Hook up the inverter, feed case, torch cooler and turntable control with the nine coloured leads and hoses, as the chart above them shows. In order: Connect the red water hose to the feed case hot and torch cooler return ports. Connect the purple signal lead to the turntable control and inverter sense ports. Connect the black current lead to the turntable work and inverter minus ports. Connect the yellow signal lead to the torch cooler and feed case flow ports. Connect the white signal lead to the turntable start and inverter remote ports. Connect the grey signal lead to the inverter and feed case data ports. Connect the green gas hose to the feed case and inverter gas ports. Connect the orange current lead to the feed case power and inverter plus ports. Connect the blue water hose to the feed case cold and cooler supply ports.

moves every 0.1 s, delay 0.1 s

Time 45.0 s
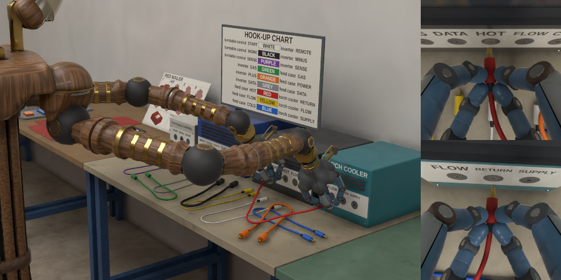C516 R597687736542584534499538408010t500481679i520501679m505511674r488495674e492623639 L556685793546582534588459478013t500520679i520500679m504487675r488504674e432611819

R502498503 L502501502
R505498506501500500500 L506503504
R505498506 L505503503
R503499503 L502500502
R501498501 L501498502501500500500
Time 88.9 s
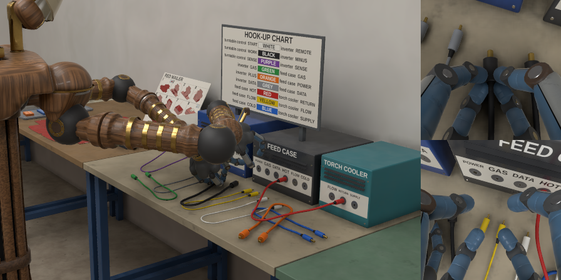C516 R535669802541573555526548416050t500458679i542500679m501527679r473500679e501615660 L507699829537573557588452505013t500519679i519499679m504486679r487505679e411615860

R486505509 L485472504501500500500e493480510
R482507512 L479468506
R474511519 L470468509502500499500
R467515525 L463473511503500498500
R468519524 L462481512503500498500
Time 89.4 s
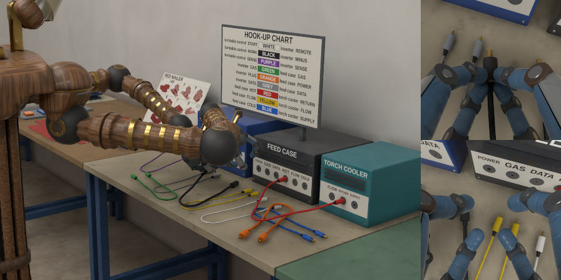C516 R525674809540573555526548416050t500458679i542500679m500527679r473500679e503620669 L496684832539571559587450503013t500519679i519499679m504486679r487505679e403603869

R475519518 L466489511503499499500
R487512509 L480495507
R496503502 L493498502501499500500
hold
hold
